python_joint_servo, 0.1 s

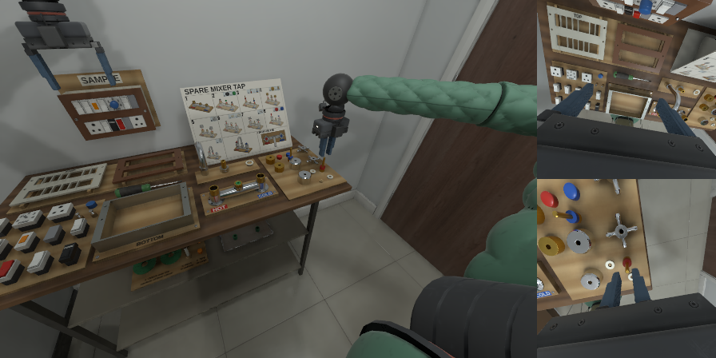R joints 125 76 -121 119 98 -89 40, 622 -464 933, 0 0 -100, 1 -100 0, 20. L joints 122 36 -104 86 -65 98 -132, 828 185 1176, 0 0 -100, 0 -100 0, 110. Torso joints 523. Base. Head -23 38. Camera 140 -37 1294, 72 -31 -62, -39 -92 0
right.servo_j([2.187, 1.331, -2.111, 2.083, 1.716, -1.555, 0.700])
right.gripper.move(0.020)
left.servo_j([2.131, 0.631, -1.811, 1.496, -1.137, 1.702, -2.302])
left.gripper.move(0.110)
torso.move(0.523)
base.move(0.000, 0.000, 0.000)
head.move(-0.402, 0.663)

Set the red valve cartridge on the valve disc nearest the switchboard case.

right.servo_j([2.182, 1.332, -2.113, 2.082, 1.708, -1.552, 0.697])
